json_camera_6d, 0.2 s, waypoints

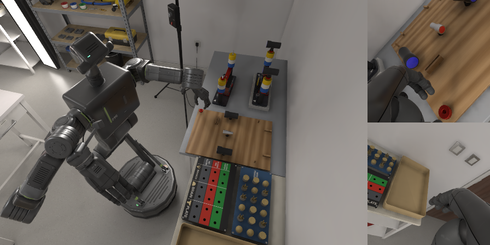R -221 203 713, 5 61 79, 84 40 -36, 96, tips 15 -12 123, 21 106 124, 4 106 125, -13 107 122, -28 104 102. L 114 -113 1415, 4 61 79, -86 -38 34, 42, tips 15 -18 124, 23 -75 126, 6 -75 125, -10 -40 66, -22 -39 60. Base. Camera 1126, -5 -61 -79
{"right": {"position": [-0.221, 0.203, 0.713], "rotation": [0.535, -0.682, 0.499, 0.843, 0.397, -0.362], "gripper": 0.096, "thumb": [0.015, -0.012, 0.123], "index": [0.021, 0.106, 0.124], "middle": [0.004, 0.106, 0.125], "ring": [-0.013, 0.107, 0.122], "little": [-0.028, 0.104, 0.102]}, "left": {"position": [0.114, -0.113, 1.415], "rotation": [-0.507, 0.695, -0.509, -0.861, -0.378, 0.341], "gripper": 0.042, "thumb": [0.015, -0.018, 0.124], "index": [0.023, -0.075, 0.126], "middle": [0.006, -0.075, 0.125], "ring": [-0.010, -0.040, 0.066], "little": [-0.022, -0.039, 0.060]}, "base": [0.000, 0.000, 0.000]}

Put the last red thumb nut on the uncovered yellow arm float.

{"right": {"position": [-0.221, 0.203, 0.713], "rotation": [0.535, -0.681, 0.499, 0.843, 0.397, -0.362], "gripper": 0.096, "thumb": [0.015, -0.012, 0.123], "index": [0.021, 0.106, 0.124], "middle": [0.004, 0.106, 0.125], "ring": [-0.013, 0.107, 0.122], "little": [-0.028, 0.104, 0.102]}, "left": {"position": [0.116, -0.099, 1.434], "rotation": [-0.508, 0.695, -0.509, -0.861, -0.379, 0.340], "gripper": 0.042, "thumb": [0.015, -0.018, 0.124], "index": [0.023, -0.075, 0.126], "middle": [0.006, -0.075, 0.125], "ring": [-0.010, -0.040, 0.065], "little": [-0.021, -0.039, 0.060]}, "base": [0.000, 0.000, 0.000]}
